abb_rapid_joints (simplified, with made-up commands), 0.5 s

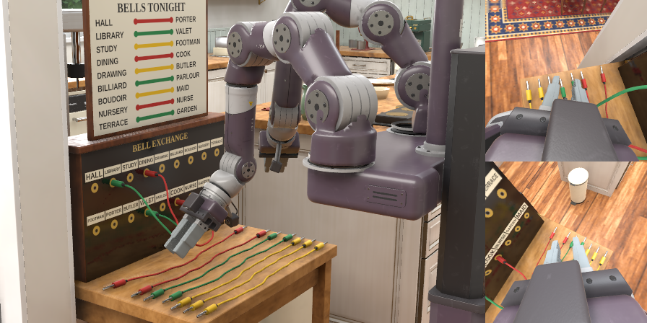R joints -23 34 23 119 77 -44 -4, 433 -195 214, 45 -54 -71, -78 -62 -2, 27. L joints -22 45 40 91 95 -46 -6, 416 220 116, 24 67 -70, 94 -35 -1, 27. Torso joints 827. Base. Camera -532 1380 646, 55 -81 -22, -83 -56 1
T_ROB_R: MoveAbsJ [-22.9,33.5,23.3,118.9,77.4,-43.7,-4.3], v10, fine, tool0;
T_ROB_R: g_MoveTo 26.7;
T_ROB_L: MoveAbsJ [-21.5,44.9,40.4,91.3,95.1,-45.8,-5.8], v10, fine, tool0;
T_ROB_L: g_MoveTo 27.3;
Set_torso [826.6];
Set_base [0.0,0.0,0.0];

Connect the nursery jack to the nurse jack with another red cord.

T_ROB_R: MoveAbsJ [-21.3,55.7,23.1,100.5,92.0,-45.0,-0.2], v300, fine, tool0;
T_ROB_L: MoveAbsJ [-16.3,67.9,25.3,70.5,109.5,-49.2,-22.3], v200, fine, tool0;
Set_torso [825.6];
Set_base [0.1,0.0,0.0];
